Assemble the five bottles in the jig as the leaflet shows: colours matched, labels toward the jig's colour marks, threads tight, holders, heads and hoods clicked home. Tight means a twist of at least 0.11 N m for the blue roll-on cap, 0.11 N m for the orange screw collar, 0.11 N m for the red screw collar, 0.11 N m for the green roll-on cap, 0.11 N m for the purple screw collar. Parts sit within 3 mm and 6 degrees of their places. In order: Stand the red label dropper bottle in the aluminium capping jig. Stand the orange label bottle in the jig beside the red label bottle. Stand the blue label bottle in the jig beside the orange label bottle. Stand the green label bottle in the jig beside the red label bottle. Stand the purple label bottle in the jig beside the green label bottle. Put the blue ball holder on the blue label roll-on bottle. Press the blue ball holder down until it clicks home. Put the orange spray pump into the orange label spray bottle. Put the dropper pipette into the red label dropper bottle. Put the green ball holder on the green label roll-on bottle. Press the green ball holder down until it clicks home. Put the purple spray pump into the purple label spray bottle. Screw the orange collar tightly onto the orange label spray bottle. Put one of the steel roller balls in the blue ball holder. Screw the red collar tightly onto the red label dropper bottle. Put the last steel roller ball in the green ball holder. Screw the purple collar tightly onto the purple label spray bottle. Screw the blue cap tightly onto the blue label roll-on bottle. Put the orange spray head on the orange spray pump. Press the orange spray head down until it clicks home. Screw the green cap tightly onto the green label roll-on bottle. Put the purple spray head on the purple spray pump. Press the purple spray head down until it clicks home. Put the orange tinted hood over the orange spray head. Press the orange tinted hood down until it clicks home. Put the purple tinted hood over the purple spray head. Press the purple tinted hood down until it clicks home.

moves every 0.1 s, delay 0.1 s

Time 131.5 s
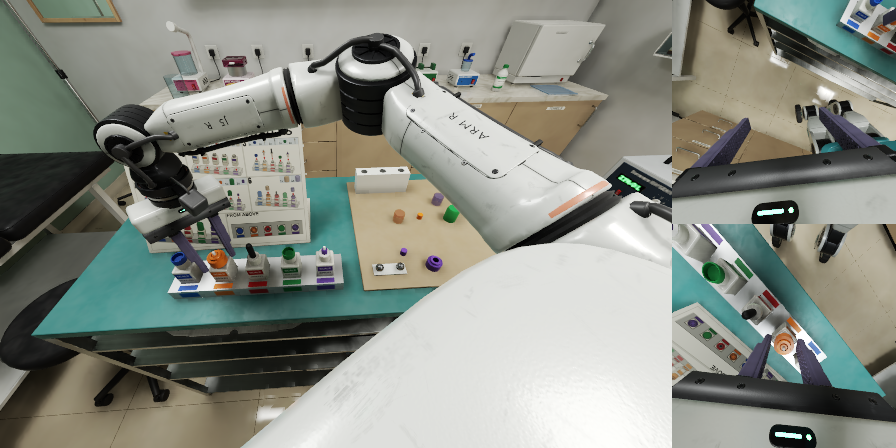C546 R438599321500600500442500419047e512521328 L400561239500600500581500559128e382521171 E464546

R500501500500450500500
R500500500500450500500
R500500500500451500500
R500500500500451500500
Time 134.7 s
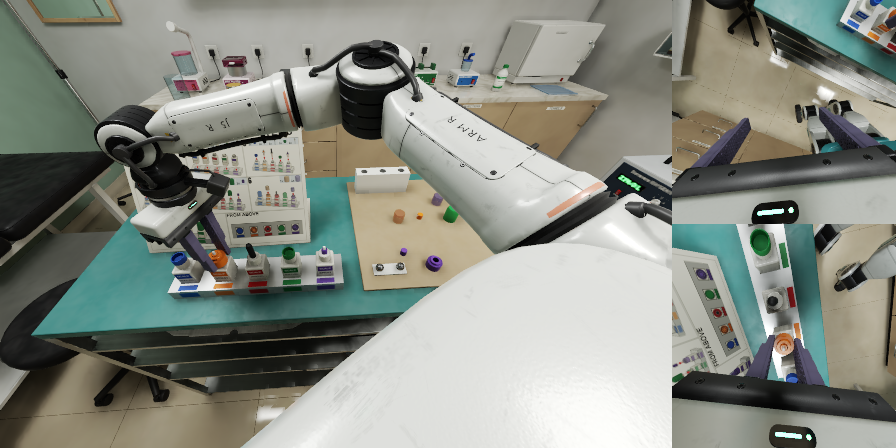C546 R438599321500600500454500411035e511521328 L400561239500600500581500559128e382521171 E464546

R499501500500549501500
R499500500500550501500e500491498
R499500500500550501500
R499501500500550500500
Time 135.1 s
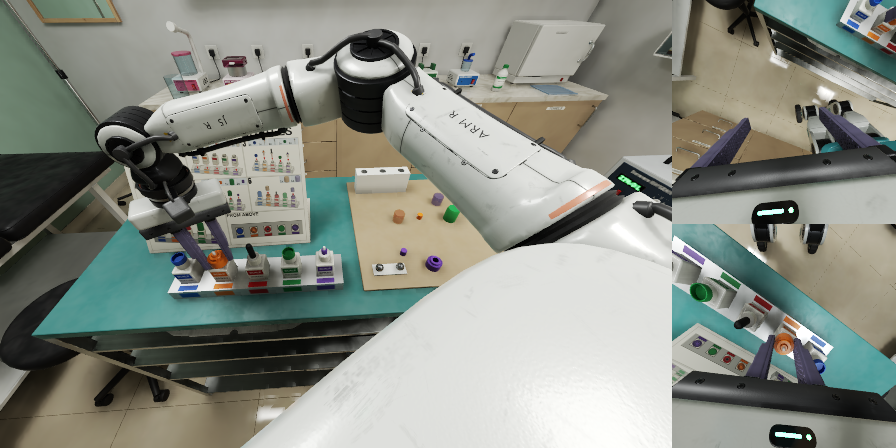C546 R438600321500600500403500476035e511518327 L400561239500600500581500559128e382521171 E464546

R500500500500549500500
R500500500500549501500
R500500500500550501500
R499500500500550500500
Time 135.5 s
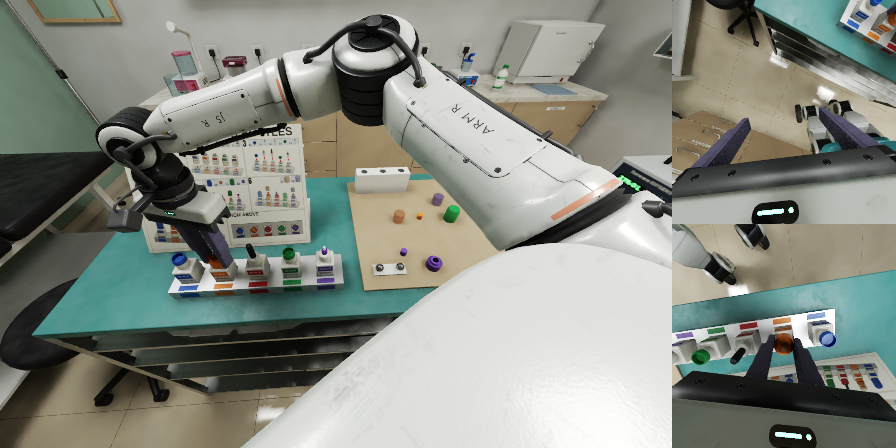C546 R438600321500600500413500549035e511516326 L399561239500600500581500559128e382521171 E464546

R499500500500549500500
R499500500500543500500
R500500501500534500500
R500500501500520500500
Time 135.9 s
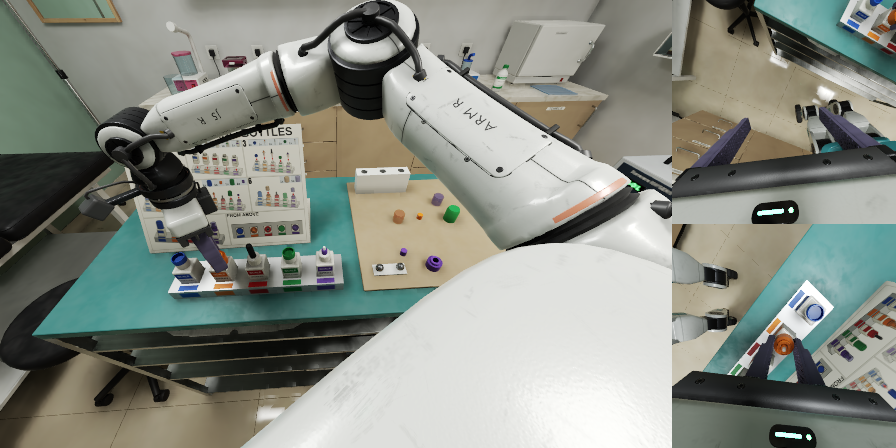C546 R437600321500600500452500588035e510513325 L400561239500600500581500559128e382521171 E464546

hold
hold
R501500501500502500513
hold
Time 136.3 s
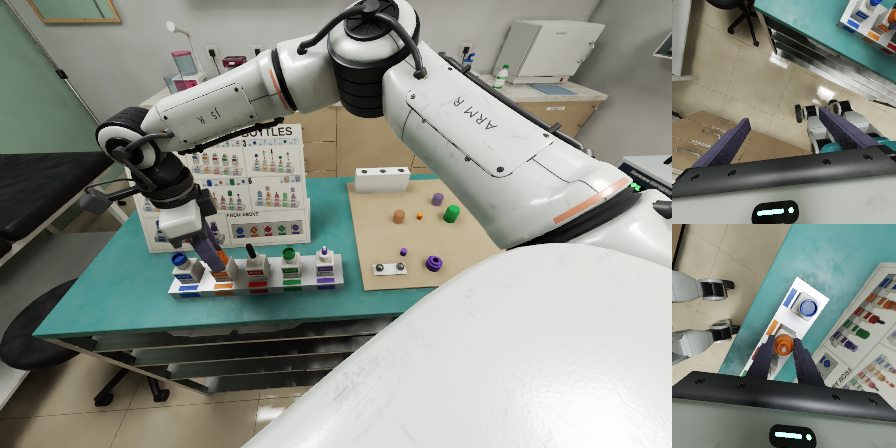C546 R437600321500600499456500590035e510513325 L400561239500600500581500559128e382521171 E464546

hold
hold
hold
hold
hold
